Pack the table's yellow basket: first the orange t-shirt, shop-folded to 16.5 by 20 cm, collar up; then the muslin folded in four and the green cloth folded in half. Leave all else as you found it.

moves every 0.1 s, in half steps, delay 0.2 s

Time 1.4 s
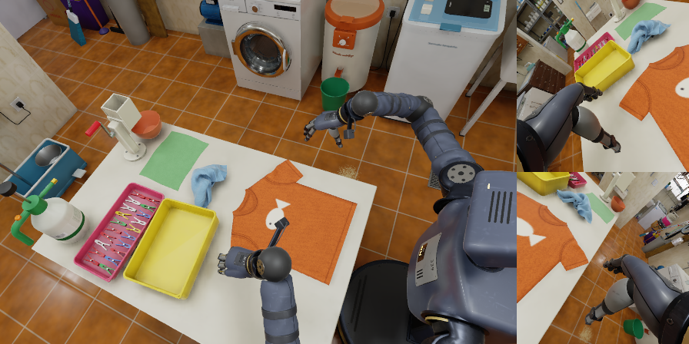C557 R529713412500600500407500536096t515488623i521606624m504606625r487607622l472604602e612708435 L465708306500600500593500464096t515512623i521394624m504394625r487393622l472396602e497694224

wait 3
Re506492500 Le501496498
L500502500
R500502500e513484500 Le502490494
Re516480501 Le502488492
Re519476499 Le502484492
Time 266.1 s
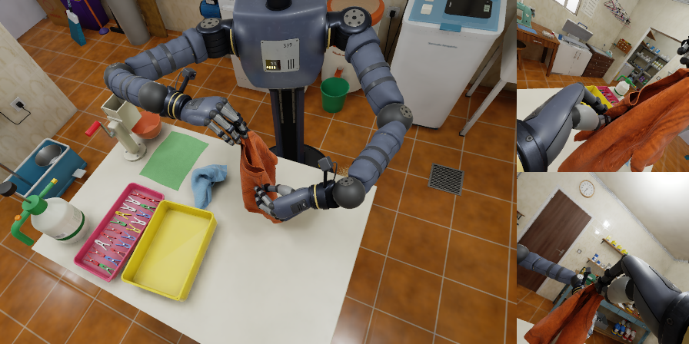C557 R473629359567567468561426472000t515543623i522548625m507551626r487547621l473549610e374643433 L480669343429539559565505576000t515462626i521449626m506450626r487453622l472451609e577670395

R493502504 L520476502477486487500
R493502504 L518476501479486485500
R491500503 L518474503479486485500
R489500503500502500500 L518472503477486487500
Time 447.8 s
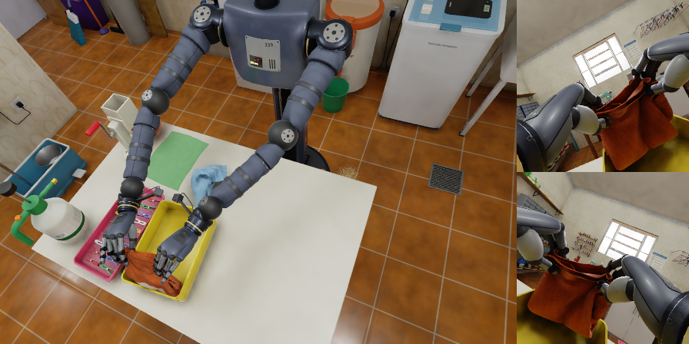C557 R378708312512560421488422438000t523555616i520572625m504544624r488553622l472603603e388677439 L403708304447561441525578558003t515466625i522448626m503449626r487452622l472412610e494681397

hold
R499500502
hold
hold
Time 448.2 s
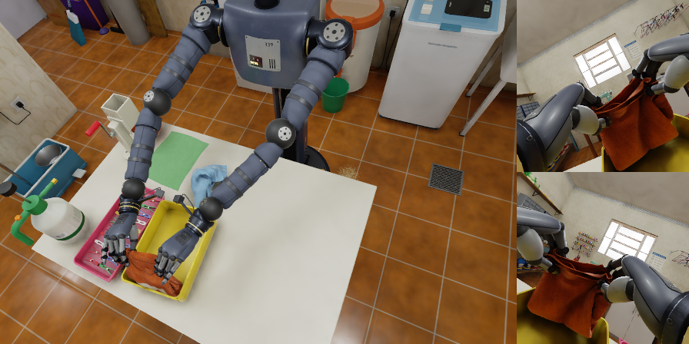C557 R378708312512560421488422438000t523555616i520572625m504544624r488553622l472603603e388677439 L403708304447561441525578558003t515466625i522448626m503449626r487452622l472412610e494680397

hold
R502504501 L501504502
R502510501 L501510502
R503518505502500501500 L503518505
R502524509502500499500 L503520509502500499500
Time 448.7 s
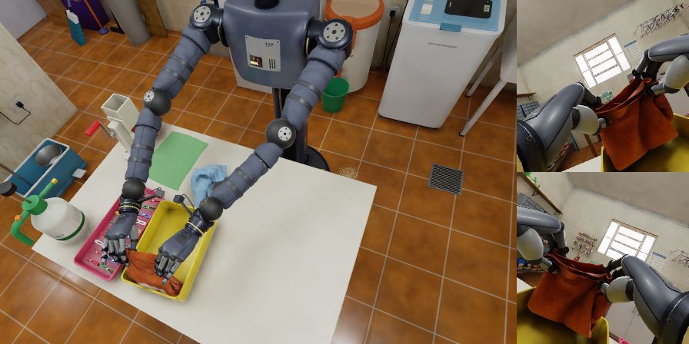C557 R379709313512560421488422438000t523555616i520572625m504544624r488553622l472603603e389677439 L403709304447561441524578558003t515466625i522448626m503449626r487452622l472412610e493681397

R504524516504500499500 L506522516e527526494
R508520523504500499500 L508518521504500499500e540530491
R510514530505500497500 L512518529505500497500e547534491
R509512532505500497500 L511512533505500497500e547530489
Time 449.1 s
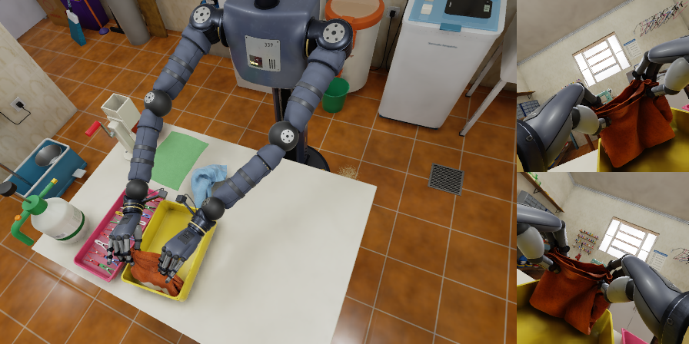C557 R380714316512563423488424436000t523555616i520572625m504544624r488553622l472603603e386681443 L404714307447562442525576560003t515466625i522449626m503449626r487452622l472412610e498685397

R509510534504500499500 L510514535507500498500e542526492
R509512532507500498500 L509514532507500498500
R509512532507498498500 L510514530506500500500
R509514532507498498500 L510514530506500500500
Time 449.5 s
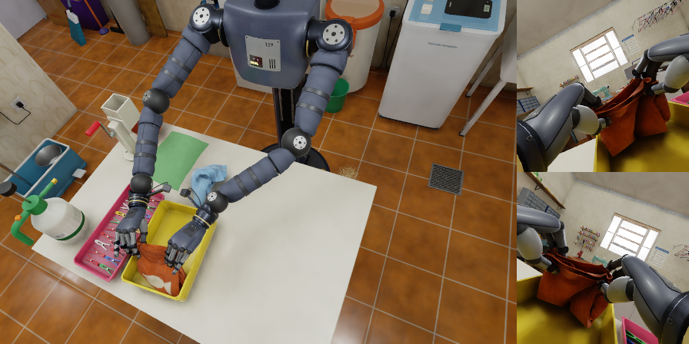C557 R381717323513566426487427433000t523555616i520572625m504544624r488553622l472603603e381686452 L407717314448566445526573563003t515466625i522449626m503449626r487452622l472412610e507691395

R509516532507500498500 L510514530507500498500
R510516528505500497500 L508516530505502497500
R508518528505500497500 L508520528505500497500
R508518528506500500500 L508522528507500498500
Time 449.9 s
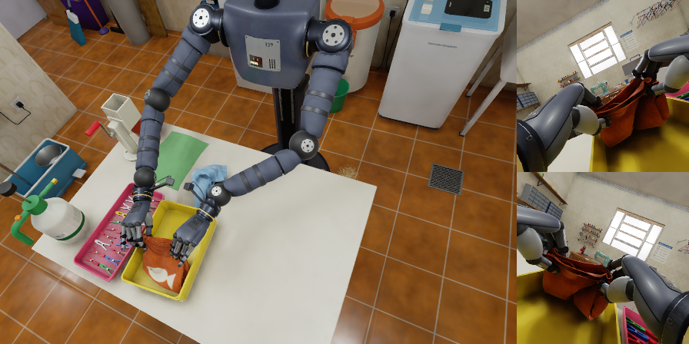C557 R384721329514569429486430430000t523555616i520572625m504544624r488553622l472603603e379692459 L408720321449569448527570566003t515466625i522449626m503449626r487452622l472412610e512695396

R508522528506500500500 L509522526506500500500
R507522525505500497500 L509522526506500500500
R508524523505500497500 L507524525505500497500e514508502
R506526523505500497500 L506526521505500497500
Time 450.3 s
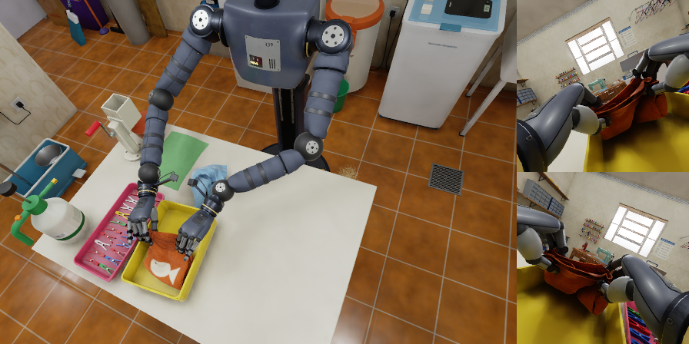C557 R385725335515572432485434427000t523555616i520572625m504544624r488553622l472603603e379697464 L410725327450571451528567569003t515466625i522449626m503449626r487452622l472412610e516699397

R505526518504500499500 L506526516504500499500
R504522514504500499500 L504524516504500499500
R505518510 L503516511
R504512507 L502512507
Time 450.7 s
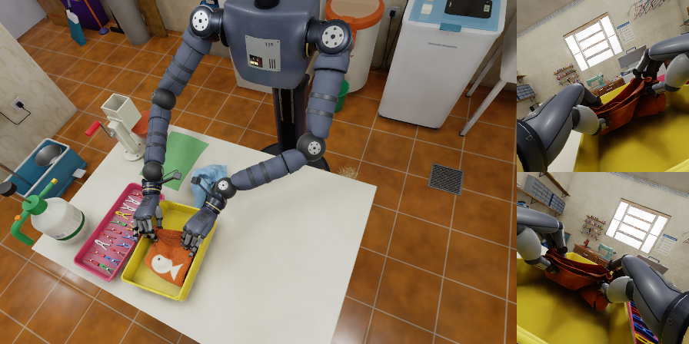C557 R386731339516574435485436424000t523555616i520572625m504544624r488553622l472603603e380700468 L411731331451574454528564571003t515466625i522449626m503449626r487452622l472412610e518701398

R501506502
hold
R500500500
hold
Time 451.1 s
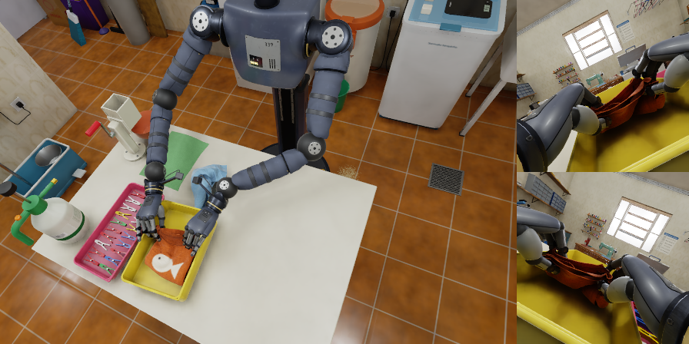C557 R387732340516574435484437424000t523555616i520572625m504544624r488553622l472603603e380701468 L412733332451574454528564572003t515466625i522449626m503449626r487452622l472412610e518702399

L502500501
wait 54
L500502500502502501500
R502502501t496504498i500495499m500498498r500503500l500496502 L500504500t503469486i497517492m501507495r500497500l501501500
R502506501t494486505i501498500m500514502r499512501l500489505 L502506499t501488495i499500498m501495498r499489500l501508501
R500506500t493469507i501502500m500525502r500515500l500478506 L502506501t500506499i499486500m501487499r499479501l501512500
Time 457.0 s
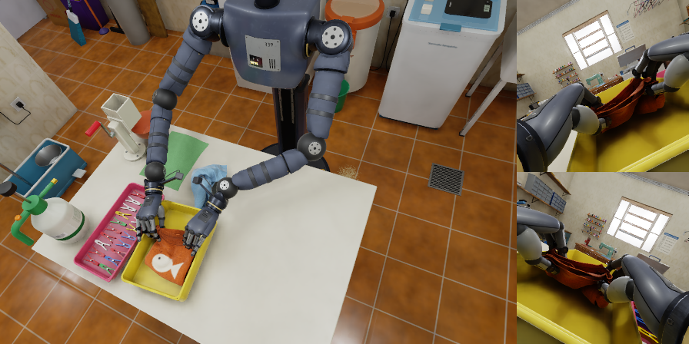C557 R387732340516574435484437424000t523555616i520572625m504544624r488553622l472603603e380701468 L412733332450574455529563572003t515466625i522449626m503449626r487452622l472412610e518702399

R500504500t493465508i501503501m499529503r500517500l501478504 L500504500t500512500i499483500m501483500l501510499
R499502502t493468504m501521499r500512499 Lt500515501i499482499m501484500r500490499l500507497
R501502502t498487501m501510499 Li499490499m500491500r501496499l499502498
Rt499497500m501502499 L501500502t500503500i500497499m500498500r501496499l499502498
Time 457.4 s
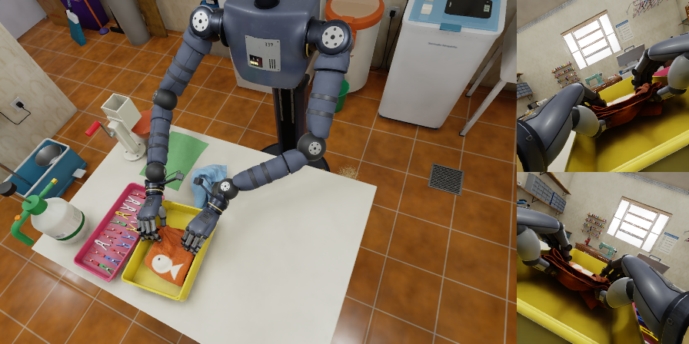C557 R387734340516574435484437424031t516526624i521574625m503570626r487570622l472580609e381701468 L412734332450574455529563572024t515473624i521434626m504433625r487433623l473425610e518702399

R501498502502500499500t501503500 L503500503502500499500t500499500i500501500
R503498505504500499500 L503498505504500499500
R502494507507500498500 L502494507507498498500
R503492511509500498500 L503492511507500498500l500500501
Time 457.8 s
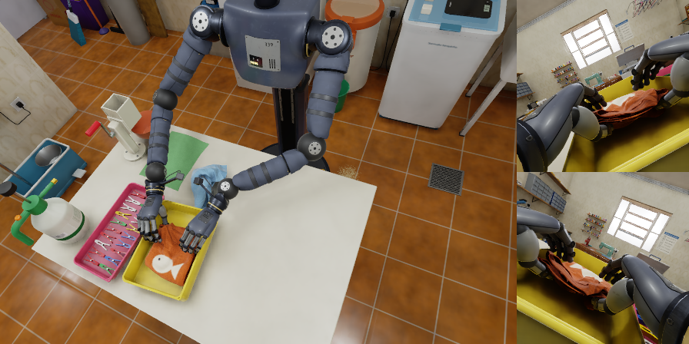C557 R387734341516575436484438423041t515519624i521575626m504575625r487575621l472577609e380702469 L412734332451575456529562572035t515478624i521428625m504429625r487429622l473427608e518702399

R504486516509500498500 L504488516509500498500l500499501
R507486519509500497500 L507486519509500497500l500499501
R505480518507500496500 L506482521509500497500
R506480521509500498500 L506480521509500497500
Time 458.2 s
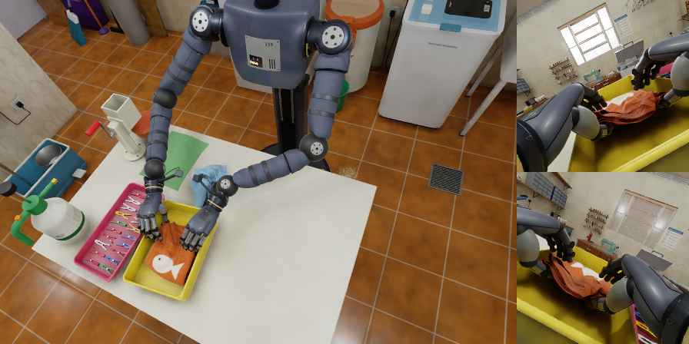C557 R388732344517578440483443420040t515520624i521575626m504574625r487575621l472577609e379702471 L413732335452578460530558576034t515478625i521429625m504429625r488428622l472427609e521701397

R506474523509500498500 L506474521509500497500
R506470521509500497500 L506468521509500497500e513484483
R505464518511500497500 L505462518511500497500e512478481
R506458516514500496500 L506460516513500498500e508476480
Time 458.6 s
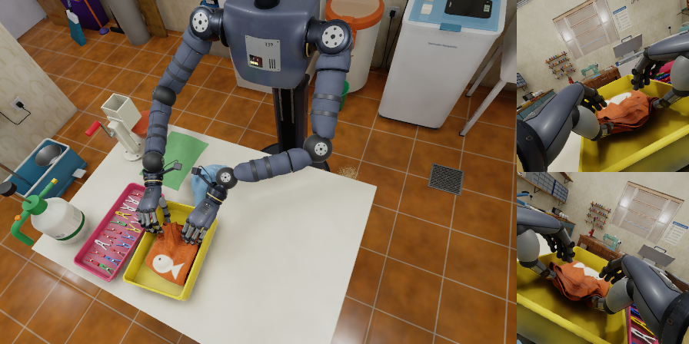C557 R389727348519582445482448416040t515520624i521575626m504574625r487575621l472577609e377701475 L414728340454582465531551580034t515478625i521429625m504429625r488428622l472426609e523699395

R504452514514500496500 L504454514514500496500
R505448510516500494500 L503450511516500494500
R502444507521500494500 L503446509521500494500
R502444507523500494500 L503446505523500494500
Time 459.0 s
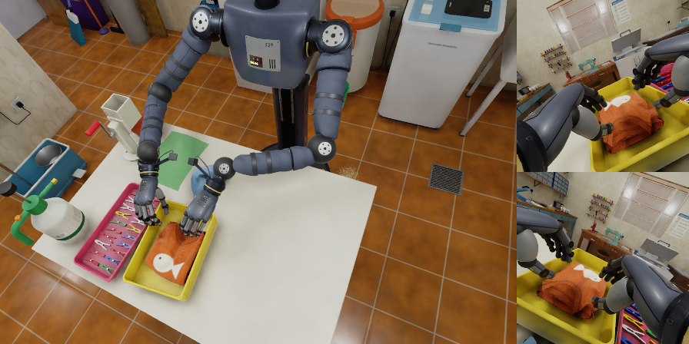C557 R391718352521586454480457412040t515520624i521575626m504574625r487575621l472577609e373697474 L415719344456586473532543585034t515478625i521429625m504429625r488428622l472426609e524694390

R503450505521498494500 L501448504521502494500
R501456502518498495500 L501456502518502495500
R502466501514500496500 L501468502514500496500
R502476501509500497500 L499476502509500497500e493474489
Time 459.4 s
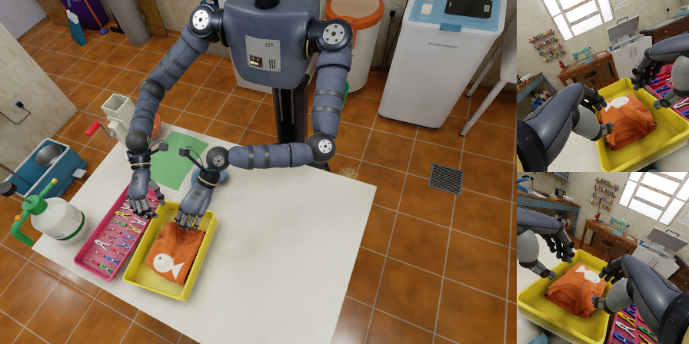C557 R391707354526591468479473406040t515520624i521575626m504574625r487575621l472577609e371689469 L416708345460591487534528590034t515478625i521429625m504429625r488428622l472426609e522686387

L499488502e496484493
R500496500502500501500
R500500500
hold
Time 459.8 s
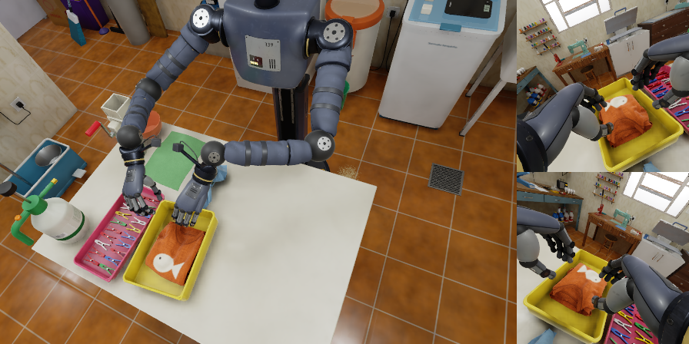C557 R391703354527592473478479405040t515520624i521575626m504574625r487575621l472577609e370687466 L416704346462592493535522591034t515478625i521429625m504429625r488428622l472426609e521683385

hold
hold
R499506496503500503500t500491500i500508499m500508500r500508500l500508500 L508498502501502498500
R500512487506500506500t500485500i500515499m500515500r500515500l500512500 L516498503501504496500
R502518480510500509500i500513500 L527496502499506496500
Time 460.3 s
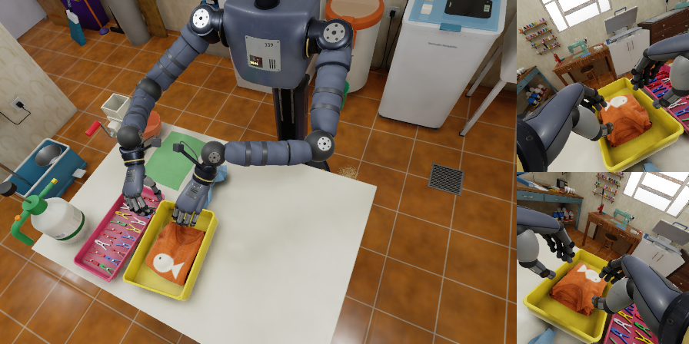C557 R391703354527593473478479405040t515520624i521575626m504575625r487575621l472577609e371687466 L416704346462592493535522591034t515478625i521429625m504429625r488428622l472426609e522683385

R502526473511500512500 L535494502498508493500
R502532467514500515500l501502500 L544494507496512493500
R500538466516500515500l500502499 L548494513497514491500
R500538466514500515500l500502499 L550496513497514489500
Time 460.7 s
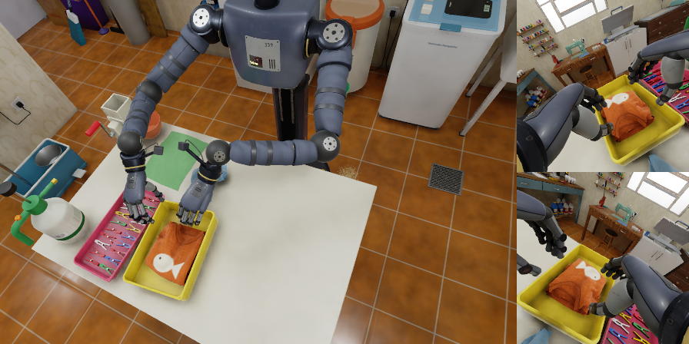C557 R391708349520596481480485403069t515505624i521589626m504589625r487590621l472589609e374685458 L422703347466594494541521589034t515478625i521429625m504429625r488428622l472426609e529683384

R499536468512500514500 L550496513495512488500
R498534472510500514500 L549496517495512490500
R499532477507502511500 L551498519497514491500
R498528479506502508500 L550500521497514491500e553486497
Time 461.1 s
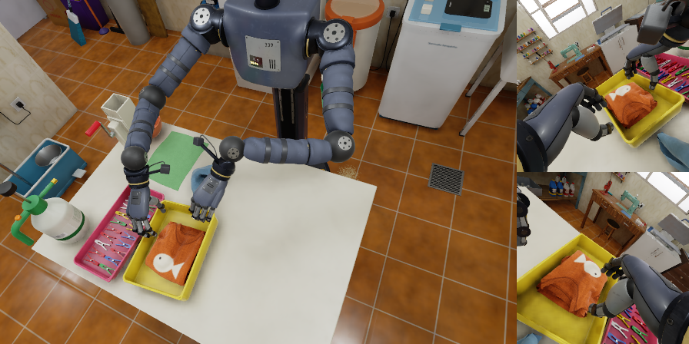C557 R390716343510599492481493402069t515505624i521589626m504589625r487590621l473588610e381682449 L434702349472596493551521584034t515478625i521429625m504429625r488428622l472426609e539682382

R498526479506500506500 L547500523497512489500e547484497
R498524479506500506500 L547500525497512489500
R498526480506500506500 L546502527498512491500
R496526484505500506500 L544502526498512491500
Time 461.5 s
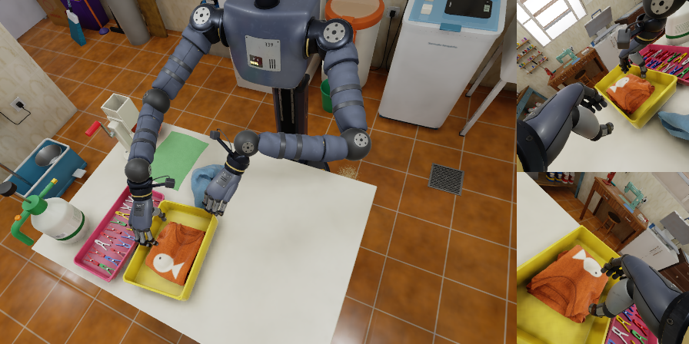C557 R389723338504600497481498402069t515505624i521589626m504589625r487590621l473588610e387681442 L444702354479597493560519578034t515478625i521429625m504429625r488428622l472426609e549679382

R499528489503500505500 L544500526497512491500
R498532491 L546502527497512491500
R499536496 L546504527498512491500
R499540498 L541504525498510493500
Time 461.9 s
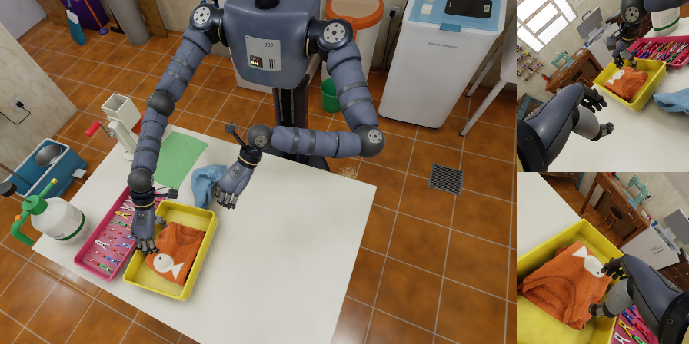C557 R389729335500600500481500402069t515505624i521589626m504589625r487590621l473588610e392680439 L455702360484598492568517572034t515478625i521429625m504429625r488428622l472426609e559678383

R501538498 L533504521498508493500
R501530498 L526504516
R500520500 L517504512499504498500
R500510500 L509502505
